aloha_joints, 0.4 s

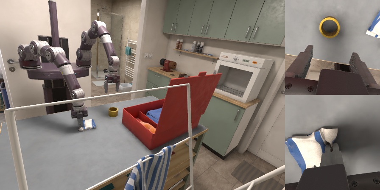R joints -22 71 12 62 4 34 33, 526 11 857, 2 5 -100, -23 -97 -5, 3. L joints 10 28 19 96 0 37 -10, 457 262 1046, -1 0 -100, 1 -100 0, 80. Torso joints 819. Base. Camera 1373 -227 1462, -70 61 -38, 61 78 13
[0.183, 0.490, 0.327, 1.682, 0.005, 0.650, -0.182, 0.85, -0.389, 1.239, 0.201, 1.080, 0.067, 0.587, 0.567, 0.04, 0.819, 0.000, 0.000, 0.000]

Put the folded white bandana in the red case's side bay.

[0.183, 0.488, 0.328, 1.684, 0.005, 0.649, -0.182, 0.85, -0.396, 1.197, 0.204, 1.108, 0.061, 0.599, 0.581, 0.00, 0.819, 0.000, 0.000, 0.000]
